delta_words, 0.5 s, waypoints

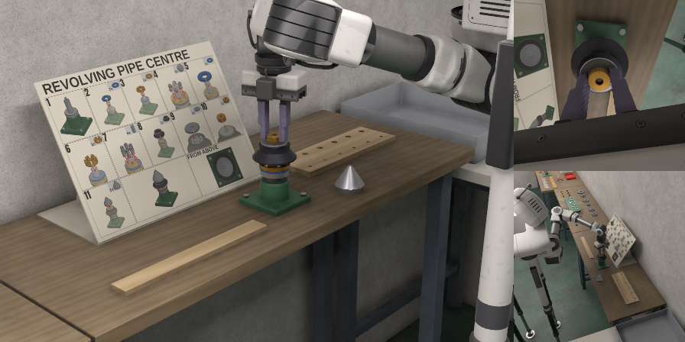R 24 523 1510, -1 100 0, 90 0 -43, 27. Base. Camera 1524, -1 37 93, 100 2 0

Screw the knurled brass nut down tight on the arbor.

R up 1 cw 44 close 5 B500500500
